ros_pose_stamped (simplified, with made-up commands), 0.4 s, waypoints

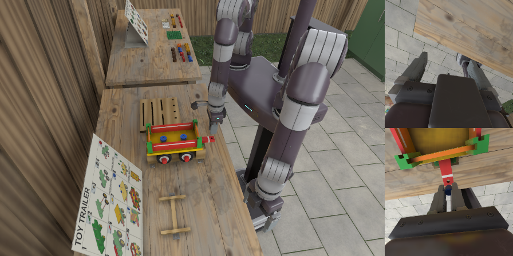R 240 -27 915, 0 0 -100, -26 -97 0, 16. L 319 412 981, 0 0 -100, 1 -100 0, 94. Base. Camera 673 668 1693, -31 -65 -69, -91 41 3
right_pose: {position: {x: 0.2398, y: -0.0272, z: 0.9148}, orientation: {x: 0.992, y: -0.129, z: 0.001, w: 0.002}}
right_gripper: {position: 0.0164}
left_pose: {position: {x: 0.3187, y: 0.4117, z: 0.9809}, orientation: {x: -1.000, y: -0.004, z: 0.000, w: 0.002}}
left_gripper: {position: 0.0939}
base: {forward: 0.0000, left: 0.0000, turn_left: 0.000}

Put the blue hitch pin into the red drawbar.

right_pose: {position: {x: 0.2398, y: -0.0268, z: 0.9096}, orientation: {x: 0.991, y: -0.131, z: 0.000, w: 0.001}}
right_gripper: {position: 0.0000}
left_gripper: {position: 0.0940}
base: {forward: 0.0001, left: -0.0005, turn_left: 0.000}
